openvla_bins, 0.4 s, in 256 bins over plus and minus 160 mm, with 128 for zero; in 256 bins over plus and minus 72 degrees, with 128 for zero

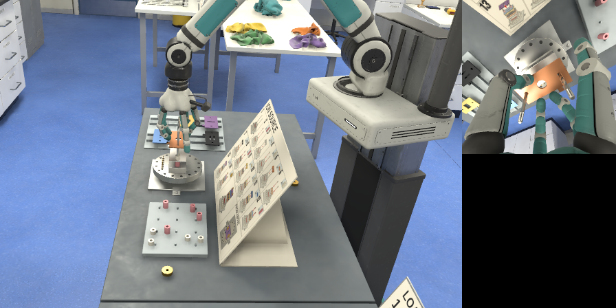R -162 -61 1376, -8 86 50, -99 -2 -12, 40, tips 0 -28 147, 89 -29 146, 15 24 147, -12 24 146, -88 -29 145. Base. Camera 793, 8 -86 -50

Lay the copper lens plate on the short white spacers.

126 150 140 128 128 128 40 128 126 129 130 127 126 129 130 129 127 130 129 125 127 127 128 128 128
